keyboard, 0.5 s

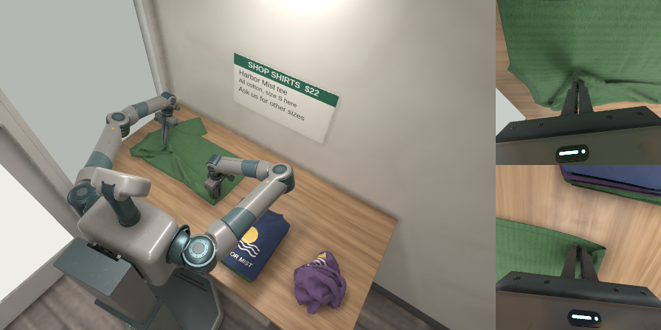R -111 1301 841, 0 100 0, -54 0 -84, 11. L -447 1268 1183, -18 91 -38, 90 0 -43, 5. Base. Camera 1319, 3 78 63, 100 -4 0

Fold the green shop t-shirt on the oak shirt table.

R> a1 r7 s3 x5 L> x5
